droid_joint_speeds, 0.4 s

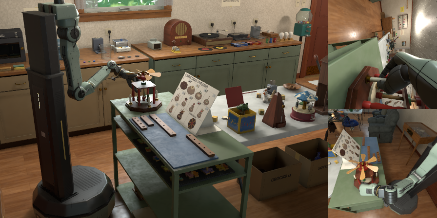R joints -2 -3 119 -50 -80 -1, 512 -171 886, -14 -70 -70, 95 -30 11, 0, tips 20 43 148, 22 68 150, 8 54 75, -14 52 67. Torso joints 626. Base. Camera -1239 -1982 1772, 69 62 -38, 67 -74 1

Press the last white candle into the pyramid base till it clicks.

[0.00, -0.01, -0.07, -0.01, 0.05, 0.06, 1.00, 0.000, 0.000, 0.000, 0.000, 0.000, 0.000, 0.000, 0.000, 0.000, 0.000, 0.000, 0.000, -0.001, 0.000, 0.000, 0.000]
